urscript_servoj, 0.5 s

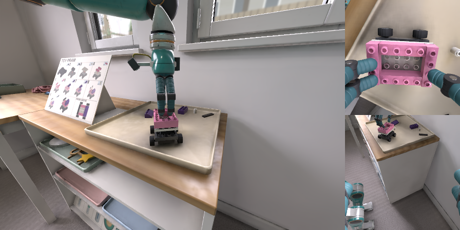R joints 17 68 44 118 128 -89 49, 364 -303 294, 22 82 -52, 97 -23 5, 126, tips 0 -75 146, 12 74 147, -12 74 147. L joints 96 89 -75 127 -87 79 109, 406 271 105, 0 0 -100, 68 73 1, 61, tips 0 40 138, 12 -38 139, -12 -38 139. Torso joints 406. Base. Head 38 22. Camera 172 57 211, 73 57 -37, 62 -79 0
servoj([0.2883, 1.1914, 0.7723, 2.0653, 2.2299, -1.5457, 0.8515]) # right
rq_move(0) # right
set_thumb([0.000, -0.075, 0.146]) # right
set_index([0.012, 0.074, 0.147]) # right
set_middle([-0.012, 0.074, 0.147]) # right
servoj([1.6840, 1.5462, -1.3036, 2.2234, -1.5173, 1.3823, 1.8957]) # left
rq_move(132) # left
set_thumb([0.000, 0.040, 0.138]) # left
set_index([0.012, -0.038, 0.139]) # left
set_middle([-0.012, -0.038, 0.139]) # left
set_torso([0.406])
set_base([0.000, 0.000, 0.0000])
set_head([0.6642, 0.3842])

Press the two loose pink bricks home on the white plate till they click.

servoj([0.2889, 1.1919, 0.7712, 2.0647, 2.2297, -1.5454, 0.8513]) # right
servoj([1.6741, 1.5284, -1.3134, 2.2361, -1.5596, 1.3832, 1.9282]) # left
set_thumb([0.000, 0.039, 0.137]) # left
set_middle([-0.012, -0.038, 0.140]) # left
set_base([0.000, 0.000, 0.0001])
